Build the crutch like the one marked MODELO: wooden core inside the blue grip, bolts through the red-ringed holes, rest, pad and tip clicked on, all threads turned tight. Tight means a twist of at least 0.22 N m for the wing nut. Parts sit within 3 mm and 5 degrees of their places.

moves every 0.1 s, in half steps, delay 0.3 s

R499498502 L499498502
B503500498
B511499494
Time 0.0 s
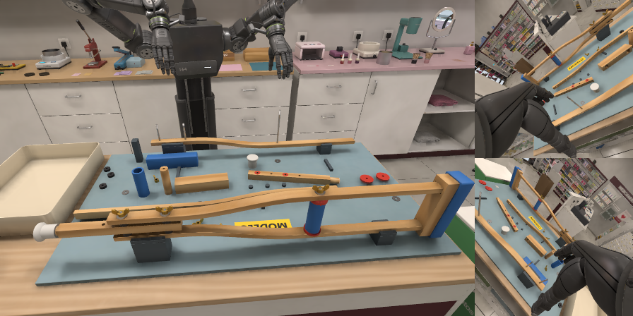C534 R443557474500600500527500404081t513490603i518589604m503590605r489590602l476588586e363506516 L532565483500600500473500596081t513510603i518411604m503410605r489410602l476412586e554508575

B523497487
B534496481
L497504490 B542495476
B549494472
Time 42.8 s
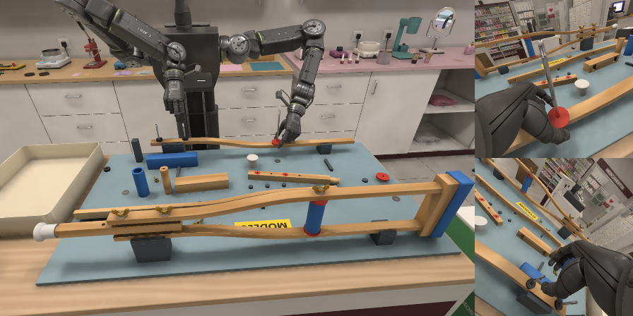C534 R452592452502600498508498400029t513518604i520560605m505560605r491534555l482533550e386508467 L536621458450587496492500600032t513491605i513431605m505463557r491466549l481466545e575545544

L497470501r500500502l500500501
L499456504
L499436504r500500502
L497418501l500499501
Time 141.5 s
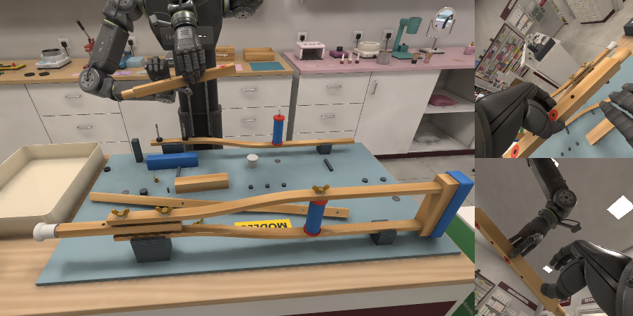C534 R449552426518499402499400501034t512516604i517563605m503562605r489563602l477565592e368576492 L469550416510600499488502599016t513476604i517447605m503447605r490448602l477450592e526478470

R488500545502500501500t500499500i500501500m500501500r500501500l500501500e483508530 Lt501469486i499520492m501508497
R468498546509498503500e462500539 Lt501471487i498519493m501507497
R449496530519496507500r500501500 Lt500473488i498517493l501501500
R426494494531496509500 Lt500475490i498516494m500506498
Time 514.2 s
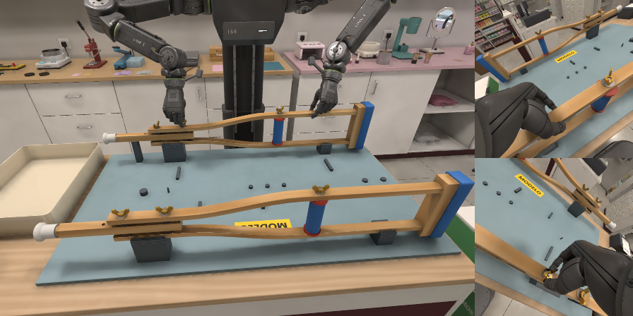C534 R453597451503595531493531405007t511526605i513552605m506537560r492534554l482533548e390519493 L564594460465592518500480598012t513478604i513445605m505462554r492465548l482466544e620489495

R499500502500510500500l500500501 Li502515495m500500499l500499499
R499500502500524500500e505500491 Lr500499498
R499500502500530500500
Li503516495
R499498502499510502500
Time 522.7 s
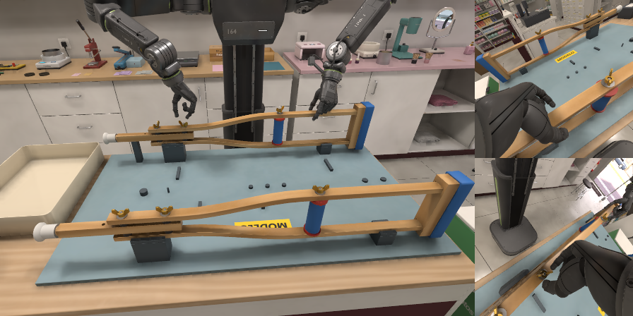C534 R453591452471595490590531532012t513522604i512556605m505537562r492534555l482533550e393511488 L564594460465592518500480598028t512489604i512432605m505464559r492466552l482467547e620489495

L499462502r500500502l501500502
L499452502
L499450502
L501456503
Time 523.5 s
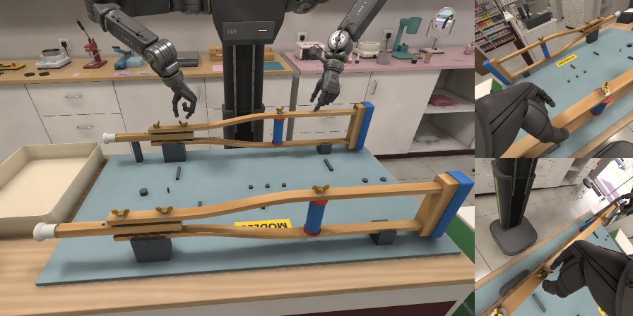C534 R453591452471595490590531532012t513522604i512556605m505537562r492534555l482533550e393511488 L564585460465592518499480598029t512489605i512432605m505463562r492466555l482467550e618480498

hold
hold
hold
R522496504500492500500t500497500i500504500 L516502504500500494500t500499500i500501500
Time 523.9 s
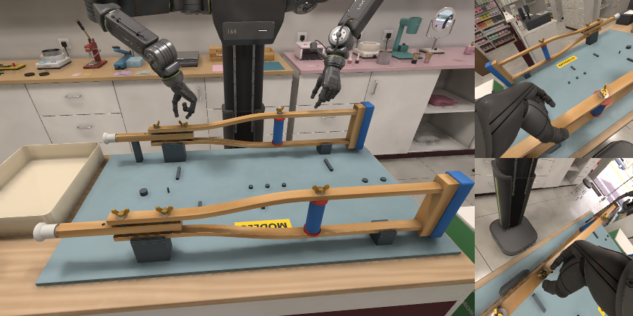C534 R453591452471595490590531532012t513522604i512556605m505537562r492534555l482533550e393511488 L564583460465592518500480598029t512489605i512432605m505463562r492466555l482467550e617478499

R549492507500484500500t500491500i500509500e529492462 L532506505501500485500t501493499i501508499m500500499r500500499e491488497
R582488509500472500500t500487500i500514500e550490437 L557510508501500473500t500499500i500501500m500501500r499500500e488482498
R605484509500464500500e571490422 L571514509503500467500m500500501e488484498
R624482509500456500500i500506500e589492413 L579518510503500463500m500500501e492488499
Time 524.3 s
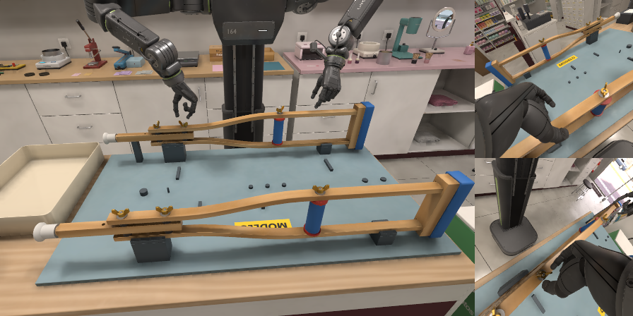C534 R455590452471595489589531534015t512520604i512558605m505537562r492534555l482533550e393511488 L565583461466592518499480598028t512489605i512433605m505463562r492466555l482467550e617478499

R634480511500452500500e602496412 L579518510503500463500e496494499
R636480511500452500500e613498418 L565514509503500467500e502502501
R636480511501452498500e620500427 L550512510503500475500e508508503
R636482511501452498500e626502435 L528518506502500484500e515524501
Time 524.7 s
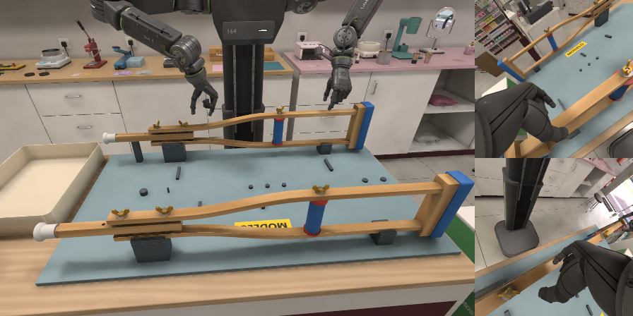C534 R473588452474595483580531552032t512509604i512571605m505537562r492534555l482533550e403510476 L577586461484597520495479598027t512488605i512433605m505464563r491466555l482467550e616475499

R636480513499450497500e631504445 L513526505e523540502
R636480513499450497500e633506455 L503532503
R634480511499452497500e636504466 L501532504t500496500i500503500
R629480509501454498500 L499522504t500491500i500508500
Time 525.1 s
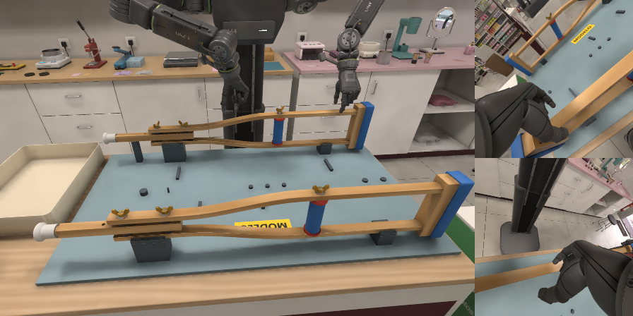C534 R496585453479595477562531572033t512508604i512571605m505537562r492534555l482533550e423509462 L586589462498598521493479597027t512488605i512433605m505464563r491466555l482467550e617476500

R616482510500458500500 Lt500494500
R595484509500466500500 L497502501t501485497i502514498m500500498r500500499
R569488508499474497500 Lt500498500i500502500m500500499r501500500
R538494505499484497500 Li500503500
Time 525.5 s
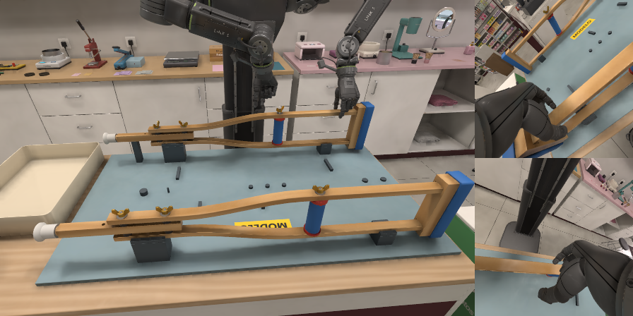C534 R520582454487595472539531587033t512508604i512571605m505537562r492534555l482533550e446510455 L586594463498598521492479597019t512483605i512438605m505464563r491466555l482467550e621483499

R516496504 Lt501482494i502518494m500500499r500500499l500500499
Lt505463482i507535481m500500497r500500498l500500498
Lt507454470i509542469r500500497
Lt507457473i509540472m500500497l501500498
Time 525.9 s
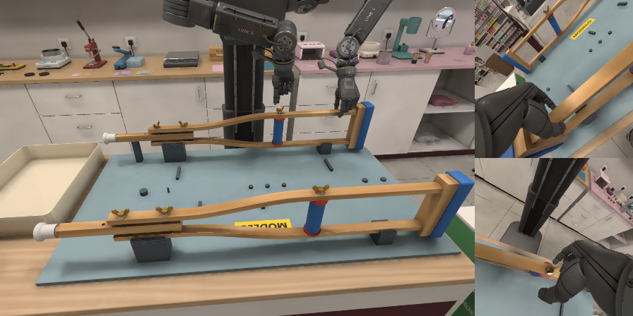C534 R532580455491595471525531592033t512508604i512571605m505537562r492534555l482533550e461512455 L586594462498598521492479597013t512479605i513443605m505464562r492466555l482467550e621484499

Lt507458474i509540474m500500497r500500498l501500498
Lt506462478r500500498
Lt506464479m500500497r500500498l500500498
R493500502 L493498502t505467482i508539479r500500498l500500498
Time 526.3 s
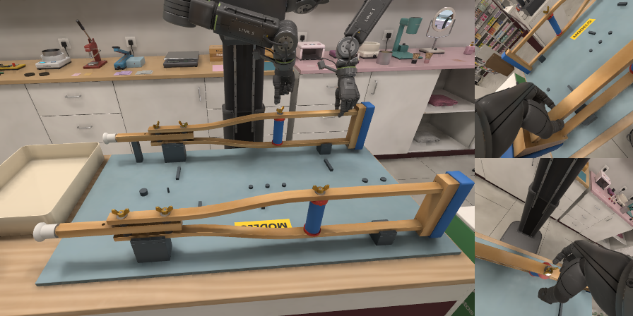C534 R532580455492595470525531592033t512508604i512571605m505537562r492534555l482533550e462512455 L586594462498598521492479598007t513473603i513443604m505463558r492467552l483467547e621484499

Lt504470485i507536482m500500498r500500498
R493500502 Lt504472486i507534484m500499498r500499498l500500498
Lt504474488i506532486l500499499
Lt504475490i506529488l500499499
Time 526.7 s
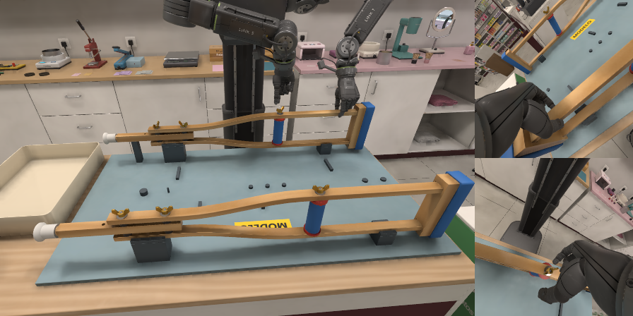C534 R532580455492595470525531592033t512508604i512571605m505537562r492534555l482533550e461512455 L586594462498598521492479598008t512473603i512443604m505463555r492467550l482467545e621484499

Lt503477491i505526490r499499499
Lt503479493i504522493l500499499
Lt502482494i503517494
R495506502 Lt502487496i502513496r500499499
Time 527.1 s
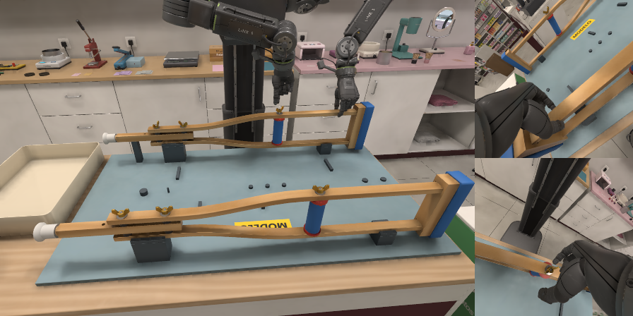C534 R531580455492595470525531592033t512508604i512571605m505537562r492534555l482533550e461512455 L586594462498598521492479598010t512476604i513445604m505463553r492466548l482466544e621484499

R493524502 L495498502t501490497i500510497
R497534503 Lr500499499
R511530510e523514502 Lt502485496i502514496r500499500
R526518510 Lt503478493i504521492
R535508498 Lt504476492i504522491
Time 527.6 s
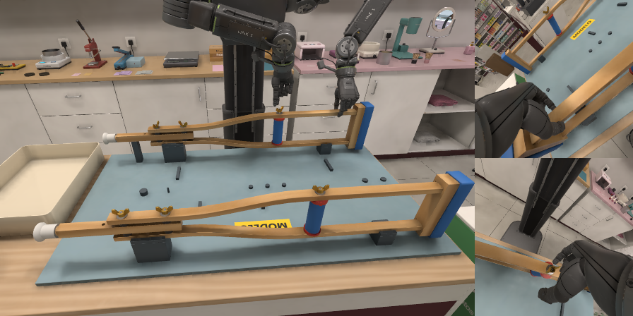C534 R531582455492595470525531592033t512508604i512571605m505537562r492534555l482533550e461512455 L586594462498598521492479598011t512477604i513445605m505463553r492464547l482465543e621484499

R532500482 Li504523491
R521498467 Lt503476491
R504498459
R485500458i499498500 Lt503479493i504521492
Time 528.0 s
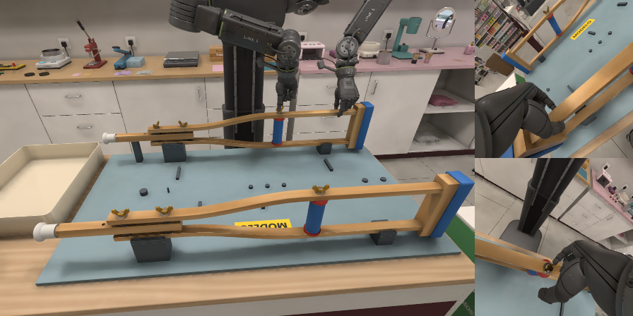C534 R535586455491595470525531592033t512508604i513571605m505537562r492534555l482533550e465515455 L586594462498598521492479598010t512477604i513445605m505463553r492464547l482465543e621484499

R470500466i499496500 Lt503482494i503519493
R456500480i500495500 Lt503484495i503517494
R452500497i501494500e463490495 Li502516495
R453498517i501493500 Lt502485496i502515495
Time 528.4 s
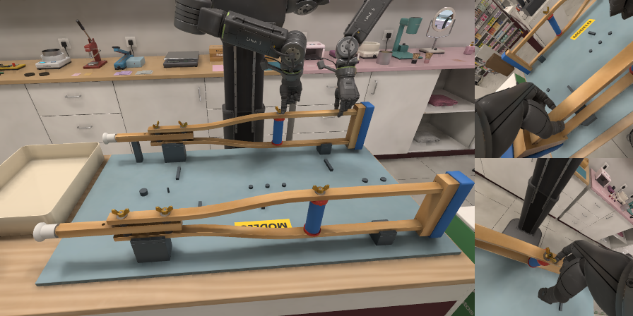C534 R536586448492595471525530592035t512508604i512575605m505537562r492534555l482533550e468516456 L586594462498598521492479598010t512476604i514445605m505463553r492464547l482465543e621484499

R462498533i502493500
R475500544i503494501
R493502549 Li502514496
R516502544i502503501
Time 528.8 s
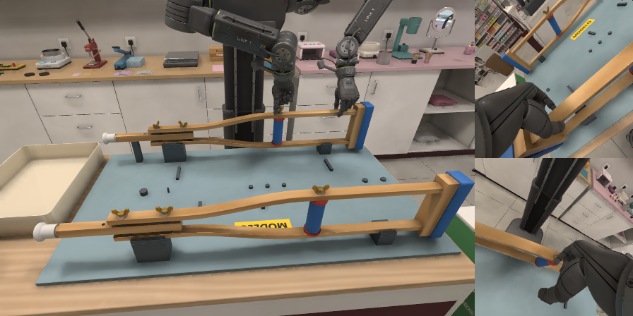C534 R530586448492595470526531592033t512508604i511570605m505537562r492534555l482533550e462515455 L586594462498598521492479598011t512477605i513445605m505463553r492464547l482465543e621484499

R531502532i501505500
R543500518i500507500 Lt503485496i502513496
R543500499i499507500 Lt503488497i502512497
R537500481i499507500 Lt503489497i502510497
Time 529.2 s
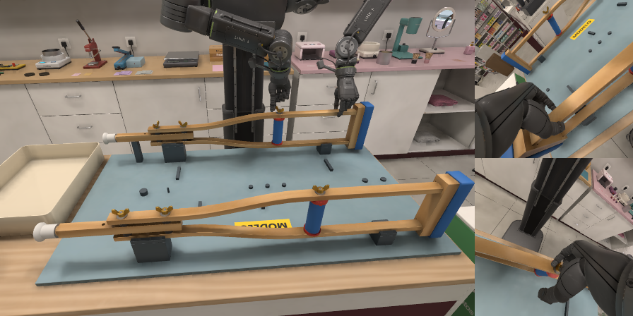C534 R530586455492595470525531592029t512508604i514564606m505537562r492534555l482533550e460514455 L586594462499598521492479598011t512477605i513445605m505463553r492464547l482465543e621484499

R523500466 Lt503490497
R505498457i498503500e518502502 Lt502491498i501509498
R485498458i498499500 Lt502489497i502513496
R468498465i498496500 Lt503482494i503520493
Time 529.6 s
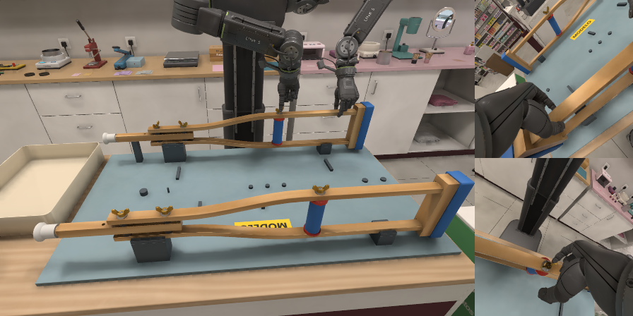C534 R537586454491595471525531592034t512508604i514573606m505537562r492534555l482533550e467516456 L586594462498598521492479598011t512477604i513444605m505463553r492464547l482465543e621484499

R456498480i499493500 Lt503479493i504523491
R450498497i501491500 Lt503478492i504523491
R453498517i502491500 Li504523491
R462500533i503492500
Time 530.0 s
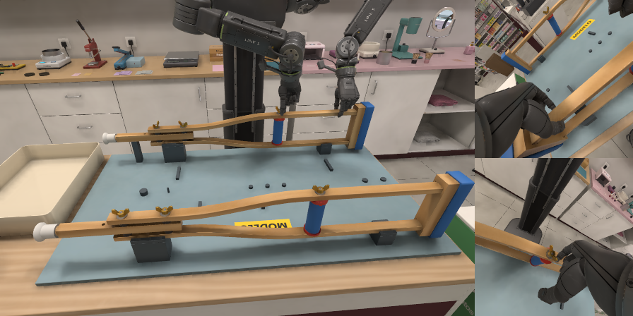C534 R535586447492595471525531592036t512508604i511578605m505537562r492534555l482533550e467516456 L586594462498598521492479598010t512476604i512445605m505463553r492464547l482465543e621484499

R475500544i503493501 Li504522492
R493502549e498496499 Lt503479493i504520493
R511502545i502502501e519496501 Lt503481494i503517494
R530502534i501505500 Lt502483495i501515495
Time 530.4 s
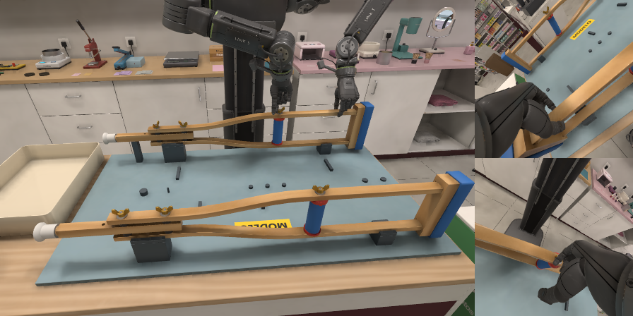C534 R529586449492595470526531592031t512508604i511566605m505537562r492534555l482533550e460515455 L586594463498598521492479598010t512477604i513446605m505463553r492464547l482465543e621484499

R540502519i501507500 Lt502485496i500514496
R543502499i500508500 Lt502486496i501513496
R537500481i499508500 Lt503488497i502511497
R525498467i499507500 Lt503491498i501509498
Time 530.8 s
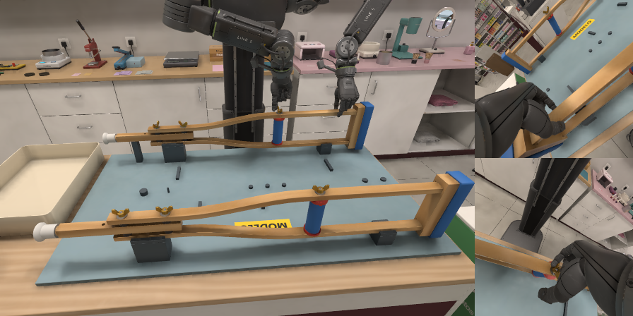C534 R531586456492595470525531592029t512508604i514564605m505537562r492534555l482533550e461514455 L586594462498598521492479598011t512477605i513446605m505463553r492464547l482465543e621484499

R507498458 Lt503492498i501508498
R486498457i498500500
R470500466i498496500 Ll500500501
R456500480i498494500e470494495 Lt502490498i502511497
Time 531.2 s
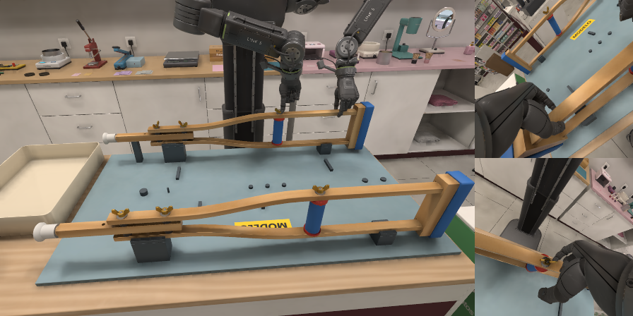C534 R537586452492595471525531592035t512509604i515575605m505537562r492534555l482533550e468516456 L586594462498598521492479598011t512477605i512444605m505463553r492464547l482465543e621484499

R452500497i499492501e459490496 Lt503487496i503515495
R451500516i500491501e462488495 Lt503485496i503516495
R462500533i502491501 Lt502483495i502517494l500500499
R473500544 Lt503478492i503521492
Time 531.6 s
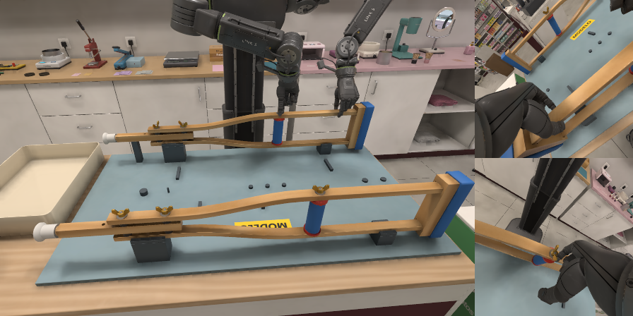C534 R533586447492595470525531592036t513508604i511577605m505537562r492534555l482533550e466517455 L586594462498598521492479598011t512477604i513444605m505463553r492464547l482465543e621484499

R491500548i502496500 Lt503477492i503521492
R513502545i502501500 Lt503478492i503520493
R530500534i501504500 Li503519493
R543500518i500506500 Lt504481494i503517494
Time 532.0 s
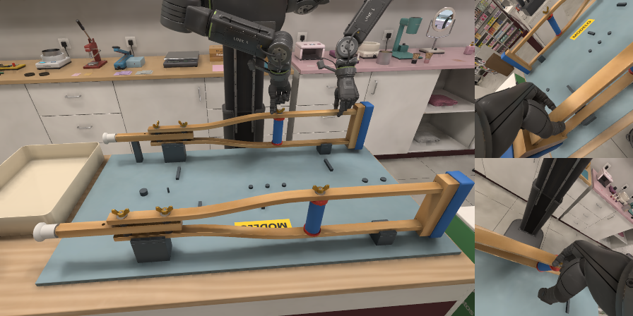C534 R528586451492595470526531592030t512508604i512565605m505537562r492534555l482533550e459515455 L586594463498598521492479598011t512477605i513446605m505463553r492464547l481465543e621484499

R543500499i500507500 Lt504484495i503516495
R537500480i499507500 Lt503486496i502514496
R525500467i498507500 Lt503487496i502512496
R507498458 Lt503489497i502512497
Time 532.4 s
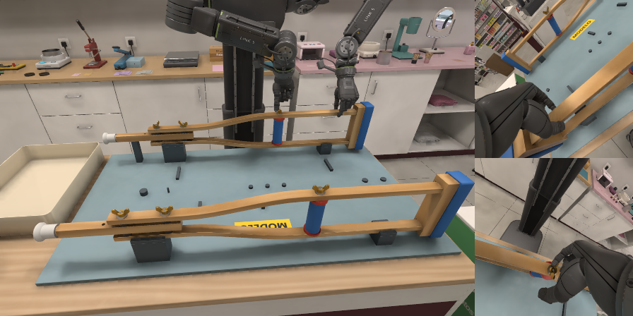C534 R533586456492595470525531592030t512508604i514565605m505537562r492534555l482533550e463515455 L586594462498598521492479598010t512477604i513445605m505463553r492464547l481465543e621484499

R487498459e500498500 Li502511497
R470498466i499496500 Lt502486496i502516495
R457498478i500494500 Lt502482494i503521493
R450500497i501492500 Lt503481494
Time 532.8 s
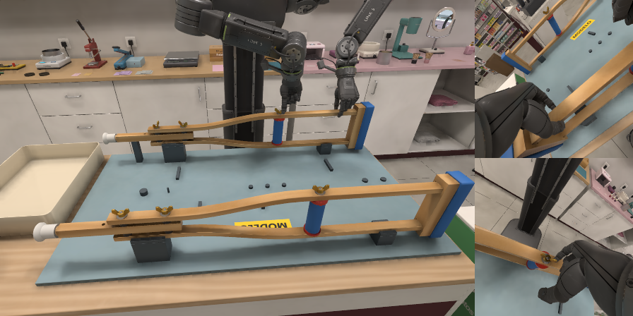C534 R537587450492595471525531592036t512509604i513577605m505537562r492534555l482533550e468517456 L586594462498598521492479598011t513476604i513444605m505463553r492464547l481465543e621484499

R454500515i501492500
R465500532i502492500 Lt503482495i503518494
R478492532t500505500i502493501 Lt502484495i502516495
R487480523t500510501i502492501 Lt502486496i502513496
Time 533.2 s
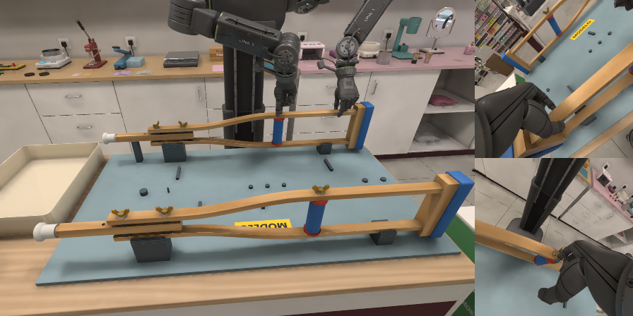C534 R532587447492595470526531592035t513508604i510574604m505537562r492534555l482533550e464516455 L586594462498598521492479598010t513477604i513445605m505463553r492464547l481465543e621484499

R506474524t500512500i501491500 Lt502489497i502509497
R531480543t500510500i501488500e533486502 Lt502491498i501507498
R541492556t500509500i500495500 Lt502492498
R532498546t500503500i500496500 Lt503488497i502511497l501500501
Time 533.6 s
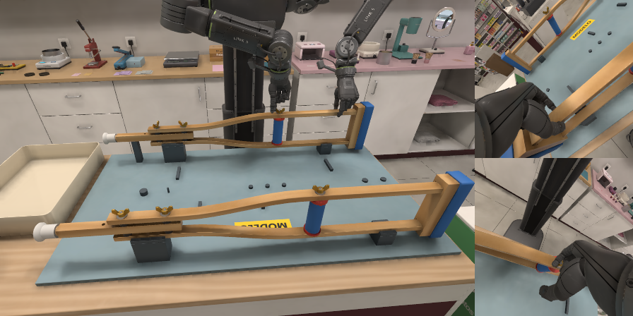C534 R528585451492595470526531592023t513514605i512564605m505537562r492534555l482533550e459515455 L586594462498598521492479598011t512478605i513445605m505463553r492464547l481465543e621484499

Rt500504500i500497500 Lt503484495i503515495
Rt501509497i502488497m500500499 Lt503482494i503517494
Rt500501500i500499500m500499500 Lt502480493i503519493
Rt501510497i502490497 Lt503477491i503523491
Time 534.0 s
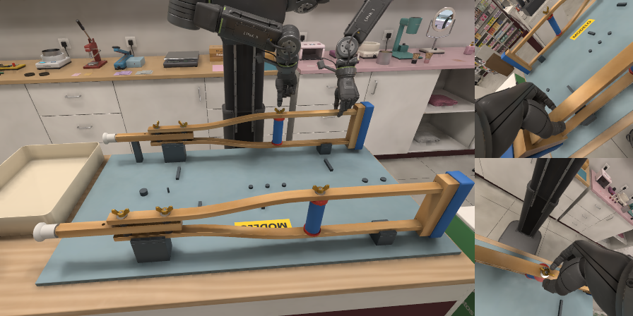C534 R535583458491595470525531592010t513523605i513555605m505537562r492534555l482533550e464513455 L586594462498598521492479598011t513477605i513445605m505463553r492464547l482465543e621484499

Rt499497501i499505501m500500501 Lt503475491i503524490l500500499
Ri499504501 Lt503474490i502526489
Lt504468485i501531484
Lt503469486i501529485
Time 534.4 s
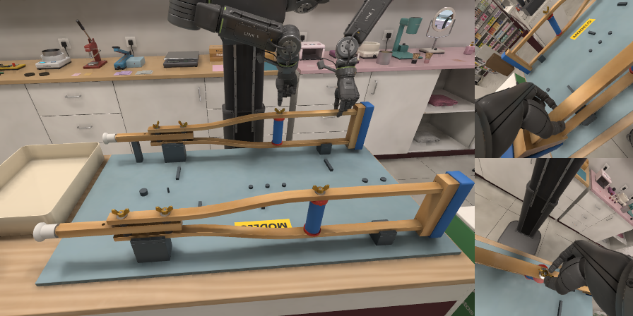C534 R535583458492595470525531592000t513531603i514547604m506536562r492534555l482533550e465513455 L586594462499598521492479598010t513477604i517445605m505463553r492464547l482465543e621484499

Lt504473489i503525489
Lt505478492i503521492
Lt505483495i502516495
Lt505487497i502511497
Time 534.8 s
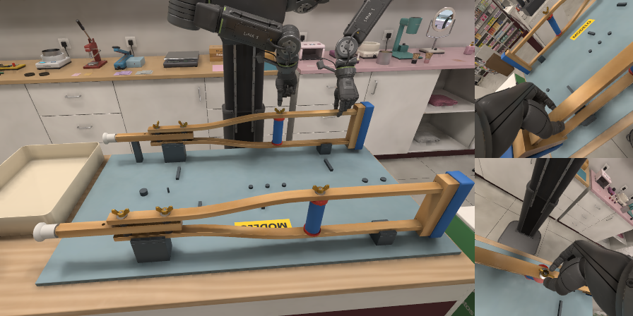C534 R535583458492595470525531592006t512526604i513553605m506537563r492534555l482533550e465513455 L585594462498598521492479598010t511477604i513446605m505463553r492464547l482465542e621484499

Lt504490498i501509498
R497500503 Lt504493499i501506499l500500501
R498504506 Lt503495499i500504499m500500501r500501501
R500510506 Lt502496499i500504499m500500503r500501502l500501502
R500520506 Lt501496499i500503499m500501504r500501503l501501503
R499526504 Lt501495499i501505499r500501503
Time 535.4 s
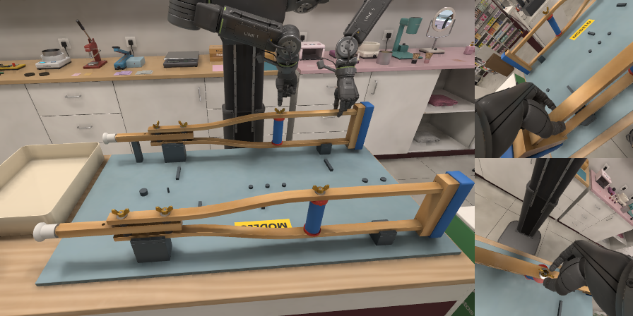C534 R535583458492595470525531592006t512526604i513553605m506537563r492534555l482533550e465513455 L586594462498598521493479598012t513478605i513445605m505463553r492464547l482465543e621484499

R497526501 Lt501490498i502509498
R497518501498514499500 Lt501485496i502515496m500499499r500500499l500500499
R500508500498546499500e490500498 Lt502481494i503519494
R500502500500578500500e480488497 Li502517494m500500498r500500498l500500498
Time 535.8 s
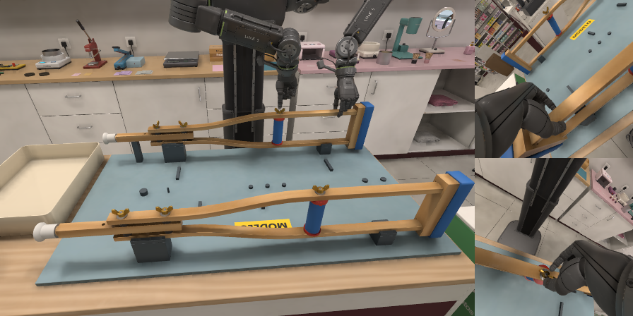C534 R535586459492595470525531592006t512526604i513553605m506537563r492534555l482533550e465515455 L586594462498598521492479598012t513478605i513444605m505464557r492465550l482466545e621484499

R503498499500598500500 Lt501484495i502515495m500500498r500499498l500499498
R500498500500604500500 Lt501486496i501513496m500500498
R501498498501606498500e480474497 Lt501488497i502512497
R501498498501606498500 Lt501489497i501511497m500499499r499499499
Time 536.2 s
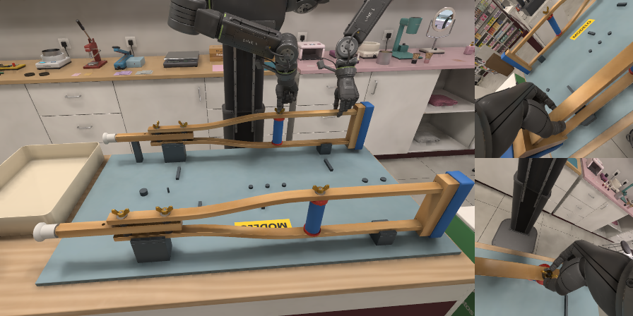C534 R535589459485595472544531584007t512526604i513553605m506537563r492534555l482533550e464516455 L586594462498598521492479598010t513477605i513445605m505463555r492465549l482466544e621484499

R501498498501606498500 Lt501490497i501510497
R499498497500604500500 Lt501492498i501508498
R499500497500604500500t501500500 Lt500493498i501507498m500500501r500501500
R499500497500604500500e492500499 Lt501491498i502509498r500501501l500500501
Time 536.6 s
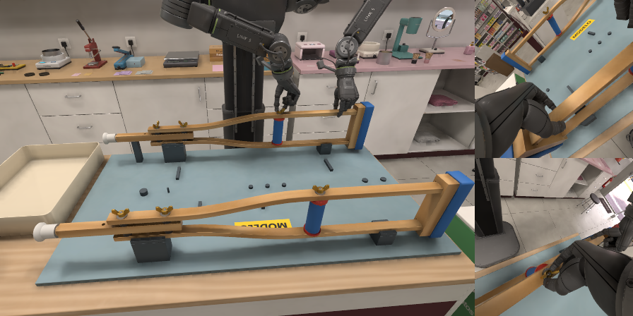C534 R535589458472595486584531543007t512526604i513553605m506537563r492534555l482533550e460511455 L586594462498598521492479598011t513477605i513445605m506463553r492464548l482465543e621484499

R497498497498606499500 Lt501488497i502512497
R495498496498608499500t502501500 Lt501485496i502515495r500499500
R494498498498606499500i499500500 Li502516495m500500499r500499499l500500499
R494498498501606498500e515510501 Li502514496
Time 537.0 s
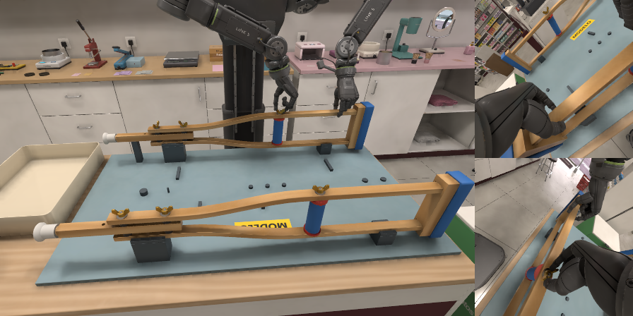C534 R535589458469595504594532487007t511525604i513553605m506537563r492534555l482533550e460507455 L586594462498598521492479598012t513478605i513444605m506462554r491464548l482465543e621484499

R494498500500606500500t502501500 Lt501486496
R494498500498606499500e521506501
R494500500498606499500e531502503 Lt501487496i502513496
R494500500498606499500e541490504 Lt501488497i502512497
